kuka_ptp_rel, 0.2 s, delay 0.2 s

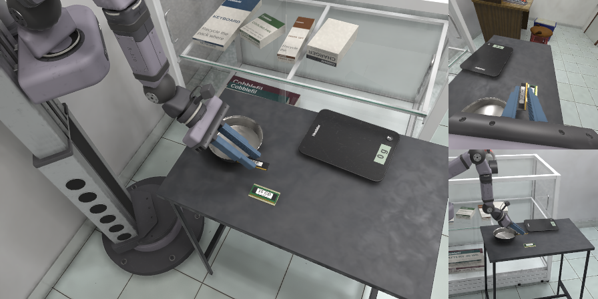R joints 51 50 126 -7 -45 1, 399 -377 84, 54 -52 -67, -70 -72 0, 21. Torso joints 807. Camera 257 -838 787, 10 59 -80, 93 -34 -13

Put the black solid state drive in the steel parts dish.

PTP_REL {A1 -3.98, A2 3.02, A3 4.57, A4 1.16, A5 -7.78, A6 -0.41}
GRIP(18.4)
